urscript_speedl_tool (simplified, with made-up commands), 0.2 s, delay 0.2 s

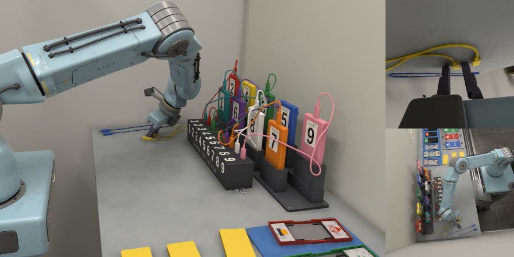R -109 397 1179, -47 85 23, -42 1 -91, 21. Base. Camera 1212, 1 31 95, 100 -3 0

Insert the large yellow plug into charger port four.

speedl(in_tool([0.000, 0.000, 0.000, 0.00, 0.00, 0.00]), a=5)
rq_move(254)
set_base([0.000, 0.000, 0.00])
